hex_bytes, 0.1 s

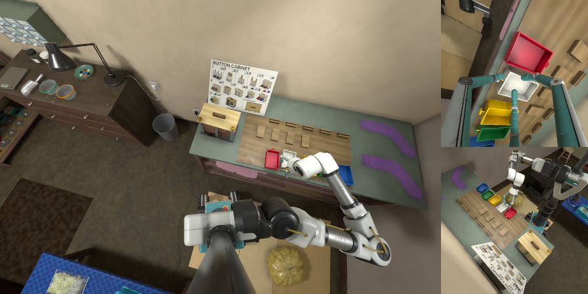R 382 949 250, 8 95 30, 27 -31 91, 40, tips 0 -32 200, 21 12 199, -21 12 200. Base. Camera 1031, 0 93 35, 100 0 0

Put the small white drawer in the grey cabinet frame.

7EB7EE82C800800800C4A800800800800800800800800800800800800
